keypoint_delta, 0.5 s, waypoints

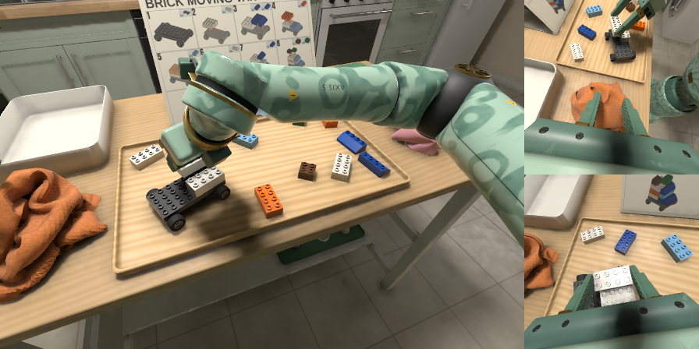R -125 291 338, -42 78 45, 73 0 68, 62. L -366 230 228, 58 79 22, 34 1 -94, 37. Base. Head -21 45. Camera 380, 0 71 70, 100 0 0

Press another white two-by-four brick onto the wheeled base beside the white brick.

R499519501510500510489501491 L500500500 B500500500 E500501
